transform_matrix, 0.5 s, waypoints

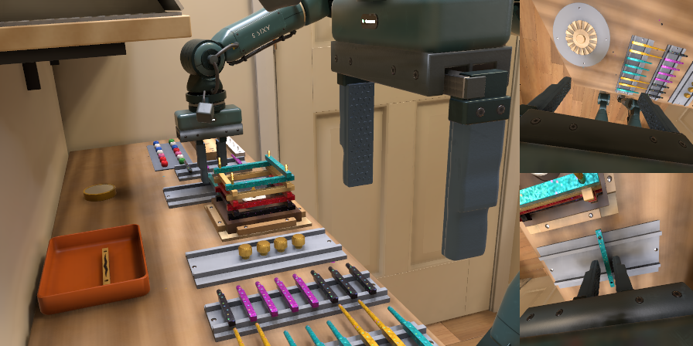R 546 -399 29, 0 0 -100, 100 2 0, 22. L 532 207 201, 0 0 -100, 0 -100 0, 110. Base. Camera 695 470 322, -25 -91 -32, -96 28 -6
right matrix: -0.016 1.000 -0.004 0.546 1.000 0.016 -0.001 -0.399 -0.001 -0.004 -1.000 0.029; gripper: 0.022
left matrix: 1.000 0.001 0.002 0.532 0.001 -1.000 0.000 0.207 0.002 0.000 -1.000 0.201; gripper: 0.110
base: 0.000 0.000 0.000

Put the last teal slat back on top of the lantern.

right matrix: -0.016 1.000 -0.003 0.547 1.000 0.016 -0.001 -0.399 -0.001 -0.003 -1.000 0.015; gripper: 0.000
left matrix: 1.000 0.001 0.001 0.532 0.001 -1.000 0.001 0.207 0.001 -0.001 -1.000 0.201
